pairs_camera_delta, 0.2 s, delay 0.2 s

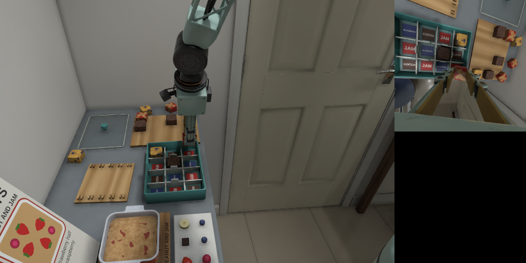R -29 8 947, -4 61 79, -11 -79 60, 42. Camera 677, 0 -81 -59

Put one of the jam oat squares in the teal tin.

position x=+2 y=+1 z=-1 rotation rx=-0.6 ry=+0.5 rz=-0.4 grip=-2
